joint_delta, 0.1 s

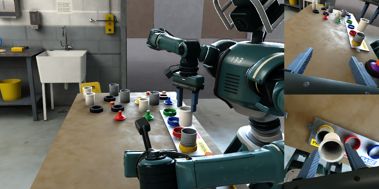R joints 106 13 -87 121 -73 88 73, 270 10 170, -1 -1 -100, 58 -82 0, 56. L joints 67 73 -73 76 -25 87 -95, 448 336 161, -1 -94 -34, -100 1 0, 82. Torso joints 387. Base. Camera 509 903 490, -8 -95 -29, -100 8 1

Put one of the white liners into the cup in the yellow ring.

R500465500481497493515498 B500500500
